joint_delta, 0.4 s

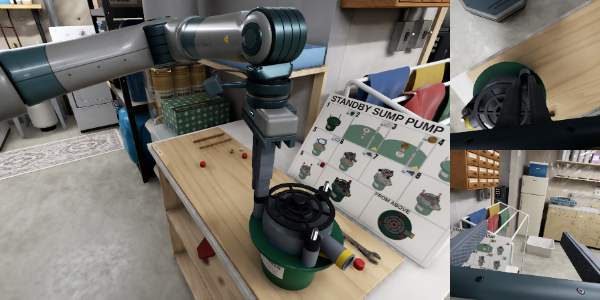R joints 46 75 8 142 -116 72 47, 520 -382 536, 98 19 -7, 18 -98 -3, 128. L joints 97 15 -86 102 -82 94 -112, 537 -20 203, 0 0 -100, 34 94 0, 12. Torso joints 661. Base. Camera 298 -293 491, 44 74 -50, 86 -52 -1

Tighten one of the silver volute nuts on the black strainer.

R499500501500500500500500 L509499506495510508496511 B500500500
